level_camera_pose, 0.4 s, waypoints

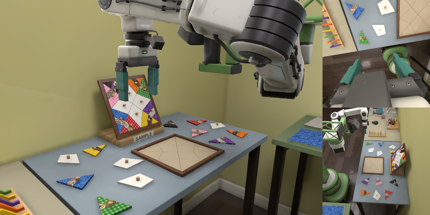R -59 136 655, 0 100 0, 69 0 73, 94. Base. Camera 1290, 0 26 97, 100 0 0
R485534414500600500569500573094 B500500500

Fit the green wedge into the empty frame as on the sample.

R475552406500600500564500577039
